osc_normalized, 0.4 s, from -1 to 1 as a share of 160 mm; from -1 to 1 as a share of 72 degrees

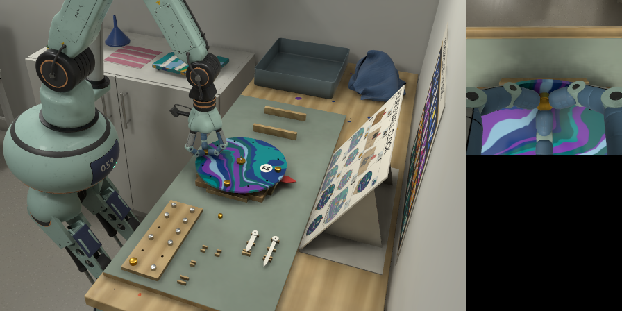R 367 32 59, 1 0 -100, 50 87 0, 12, tips 0 -14 132, 13 7 132, -12 7 132. Base. Camera 820 -978 836, -28 77 -58, 93 36 2

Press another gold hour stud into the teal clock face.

[0.015, 0.001, -0.028, 0.000, 0.000, 0.000, 0.81, 0.000, 0.013, -0.019, -0.018, -0.006, -0.038, 0.019, -0.012, -0.038, 0.000, 0.000, 0.000]
